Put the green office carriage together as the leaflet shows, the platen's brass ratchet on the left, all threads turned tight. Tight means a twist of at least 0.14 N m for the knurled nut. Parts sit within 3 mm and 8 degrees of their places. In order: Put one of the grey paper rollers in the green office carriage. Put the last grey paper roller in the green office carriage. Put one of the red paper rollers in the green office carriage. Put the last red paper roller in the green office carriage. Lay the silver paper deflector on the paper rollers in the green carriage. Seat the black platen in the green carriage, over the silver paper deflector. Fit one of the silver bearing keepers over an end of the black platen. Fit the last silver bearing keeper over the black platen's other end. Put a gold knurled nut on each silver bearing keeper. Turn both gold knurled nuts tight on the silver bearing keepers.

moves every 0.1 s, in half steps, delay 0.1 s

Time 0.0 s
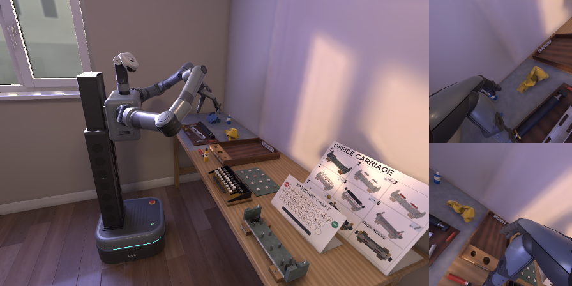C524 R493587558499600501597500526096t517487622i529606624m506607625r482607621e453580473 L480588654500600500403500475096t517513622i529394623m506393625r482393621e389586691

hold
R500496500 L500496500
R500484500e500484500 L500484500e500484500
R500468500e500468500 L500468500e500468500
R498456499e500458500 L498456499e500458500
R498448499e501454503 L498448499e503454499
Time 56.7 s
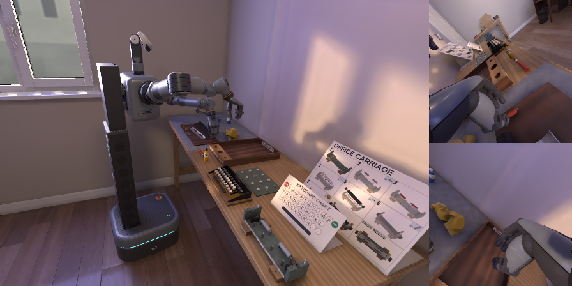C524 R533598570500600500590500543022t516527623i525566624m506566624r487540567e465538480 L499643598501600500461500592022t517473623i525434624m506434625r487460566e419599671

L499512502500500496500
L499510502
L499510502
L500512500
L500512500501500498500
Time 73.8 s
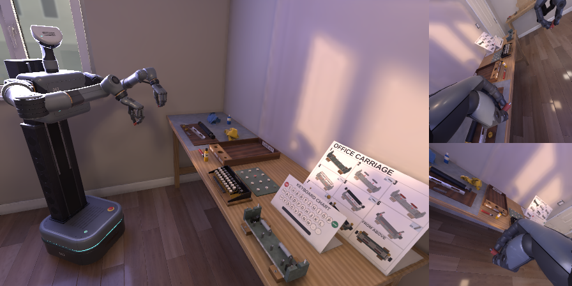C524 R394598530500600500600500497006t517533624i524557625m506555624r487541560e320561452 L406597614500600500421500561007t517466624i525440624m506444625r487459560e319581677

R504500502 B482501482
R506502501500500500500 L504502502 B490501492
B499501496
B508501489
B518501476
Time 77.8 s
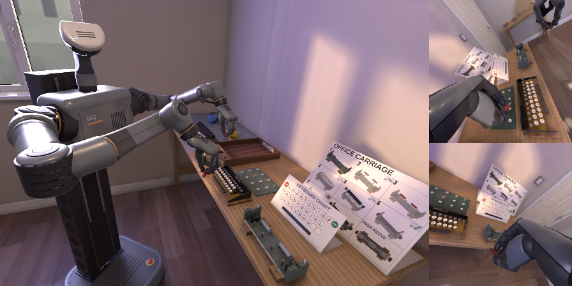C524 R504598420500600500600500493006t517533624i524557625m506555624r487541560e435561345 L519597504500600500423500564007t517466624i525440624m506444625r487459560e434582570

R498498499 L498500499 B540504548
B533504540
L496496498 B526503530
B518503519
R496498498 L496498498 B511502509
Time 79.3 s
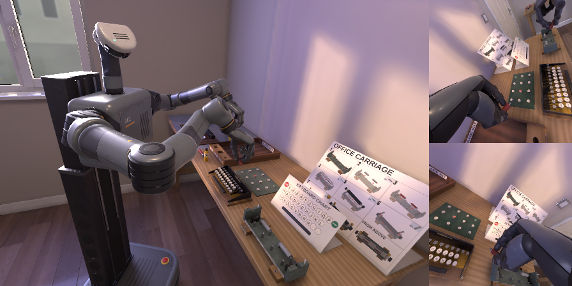C524 R529598438500600499599500511006t517533624i524557625m506555624r487541560e469561350 L529597523500600500413500549007t517466624i525440624m506444625r487459560e433581572

R505506485500498500500 B500500500
R512514466501496498500
R522526442502492496500
R529536423503488495500
R535542408503488495500
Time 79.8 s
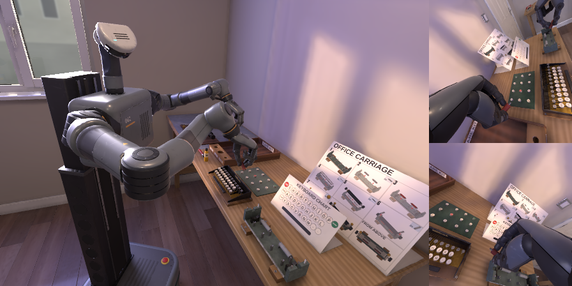C524 R532601431501600500599499515006t517533624i524557625m506555624r487541560e465563345 L529597523500600500413500549007t517466624i525440624m506444625r487459560e433581572

R538544401501486494500
R539546399501486494500e445506457
R539546399502486492500e451500464
R539546399502486492500
R540548397501486494500
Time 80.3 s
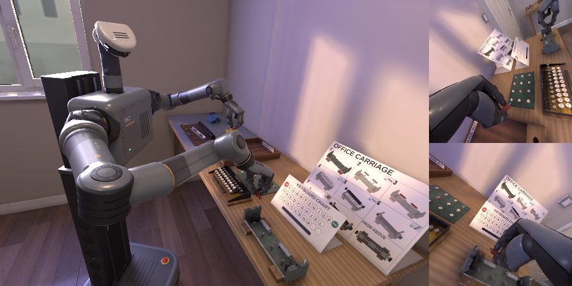C524 R544615401508600502595491529006t517533624i524557625m506555624r487541560e448566331 L529598523500600500413500549007t517466624i525440624m506444625r487459560e433581572

R541546400501486494500
R537552402501486494500
R530560421501490494500
R522570442500492496500
R512562470
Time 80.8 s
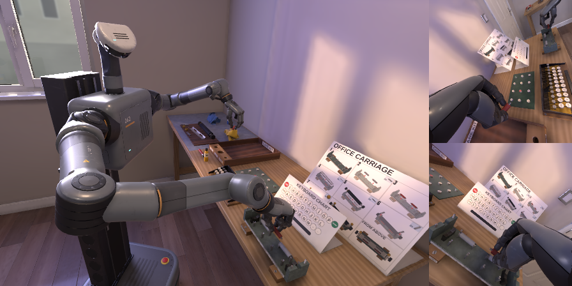C524 R554630377513599505591486540006t517533624i524557625m506555624r487541560e445569329 L529597523500600500413500549007t517466624i525440624m506444625r487459560e433581572

R504544491
R499520502
R497506501
hold
hold
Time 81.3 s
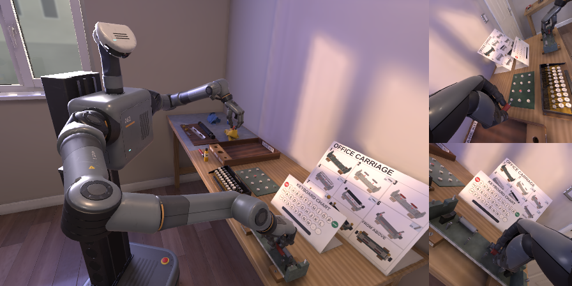C524 R555638374514599505590485541006t517533624i524557625m506555624r487541560e445572330 L529597523500600500413500549007t517466624i525440624m506444625r487459560e433581572

hold
R500502500
R498506499502498501500
R498510499504496500500
R498510499503496499500
R498512499
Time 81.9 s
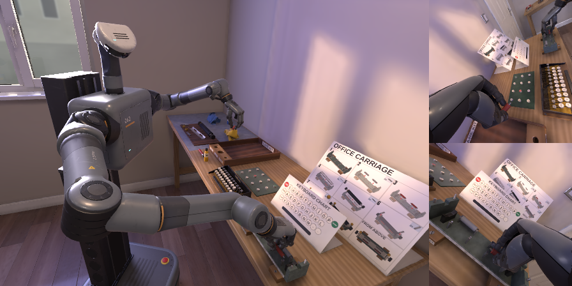C524 R555639374514599507589484542006t517533624i524557625m506555624r487541560e445573330 L529597523500600500413500549007t517466624i525440624m506444625r487459560e433581572

R500510500
R500510500
R499512502
R499512502
hold
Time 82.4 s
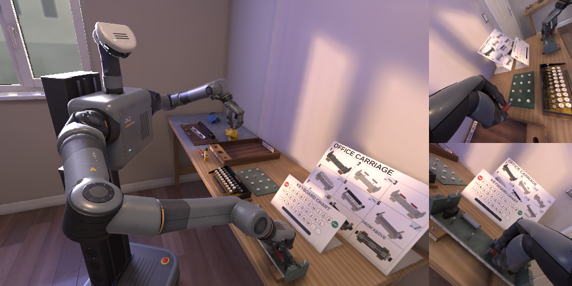C524 R555643374514599507589485543006t517533624i524557625m506555624r487541560e446574331 L529597523500600500413500549007t517466624i525440624m506444625r487459560e433581572

R499502497
hold
hold
hold
Rt500504499i500498499m500498499 L503504481500498500500
R496500498t500499500i500499500m500499500 L504508460501494498500
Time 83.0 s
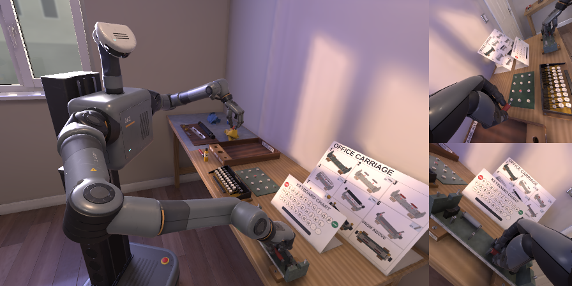C524 R555643374514599507589484543006t517533624i524557625m506555624r487541560e446574331 L529598522500600500412500548007t517466624i525440624m506444625r487459560e433581572

Ri500501500m500501500 L510514431502488496500
R496500498t500498500i500502500m500501500 L512520408502486496500
Rt500498500i500502500m500502500 L513522397502486496500
R498498499t500497500i500503500m500502500 L514522395502484496500
R500488500i500505499m500506499r500499503 L515524398502482496500e586496476
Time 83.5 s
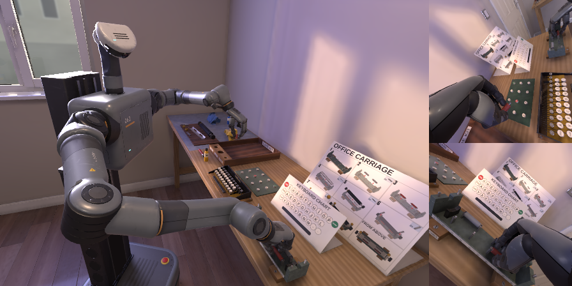C524 R554643374514599507589485543012t517530624i525560625m506559625r487541560e445574330 L532603498502600502407501537007t517466624i525440624m506444625r487459560e447569572

R500474500t500499499m500506499r500499504e502478496 L515524398502484496500e594556460
R500456500i500502500r500499505e496470494 L513524393500486496500
R495428497501500503500t500501499m500501500r500500504 L512526385501484494500
R478412491t500501500 L511528380503482495500
R452410480498498504500 L512528377503482495500
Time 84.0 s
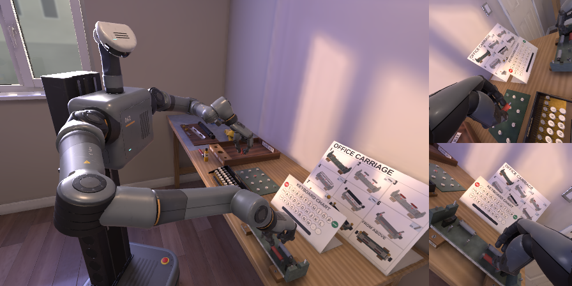C524 R552628373513599507589485543017t517530623i525563625m506564624r487540566e442565327 L536610468505600504402504521007t517466624i525440624m506444625r487459560e474586553

R426424470497498505500t500495500i500505500m500505500r500500501 L513526379501484494500e583530392
R409436463496498507500t500489500i501511500m500511500 L511528378501484494500e572520386
R401448462496496507500t500484500i501516500m500516500 L512528381501482494500e557520381
R399452461498496508500 L512526381500482496500e545516375
R397456460497498510500 L512528381500484496500e534508374
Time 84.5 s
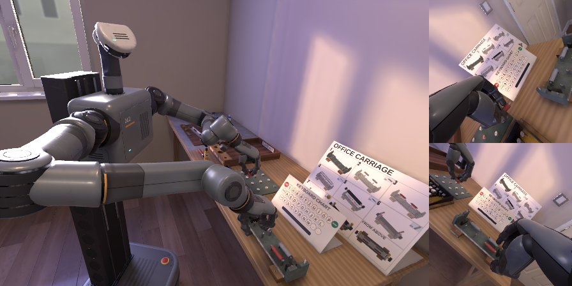C524 R527611363508600504589491545044t517517624i526578625m506578624r487540567e419549321 L540618435509599507400509504007t517466624i525440624m506444625r487459560e493592520

R397456460496498509500 L514528382501484494500m500505498e521502372
R401456462496496509500 L516528383499482493500e509498370
R407458463497496510500 L514530382498482495500e498492369
R420464467498498508500 L514538391498484495500e486490377
R445474477499498506500 L512552410497486496500e476496396
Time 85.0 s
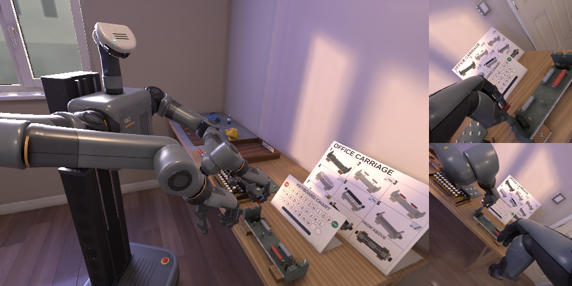C524 R503601353501600500588498547050t517514624i527580625m506580624r487540567e398536325 L543625405512599509401513489007t517466624i525440624m506445625r487459560e495591490

R466484488 L509560437499490497500
R487494496 L507556472498496499500
R497498501 L504542496
L504524506
hold
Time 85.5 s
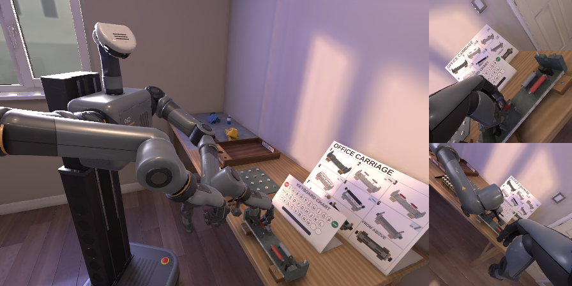C524 R497598351500600500588500548050t517514624i527580625m506580624r487540567e390532329 L544638393514599510403515483007t517466624i525440624m506445625r487459560e489592473

hold
R499500497
L500500500
hold
hold
L500502500
